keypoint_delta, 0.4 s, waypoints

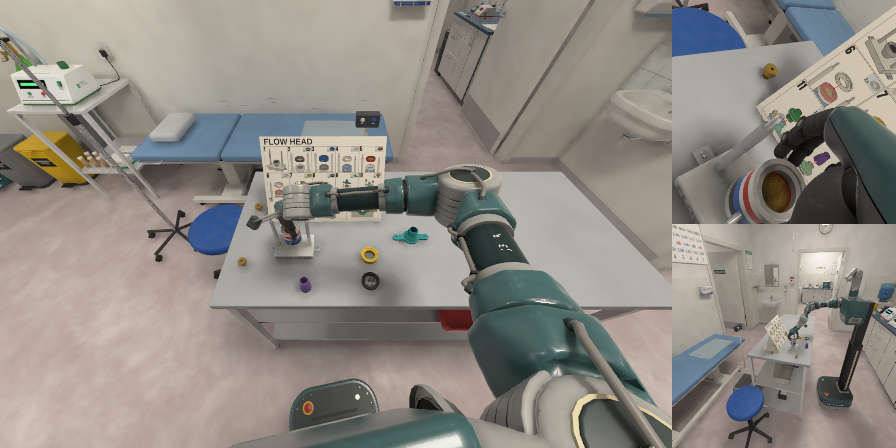R -145 546 417, -1 100 0, -50 0 87, 58, tips 15 8 125, 24 81 126, 6 81 125, -10 42 56, -22 41 51. Base. Head -10 52. Camera 1515, 0 78 62, 100 0 0

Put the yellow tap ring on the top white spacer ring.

R505470500511500482489500518t500490500i500516500m500515500r500498507l500499505 B500500500
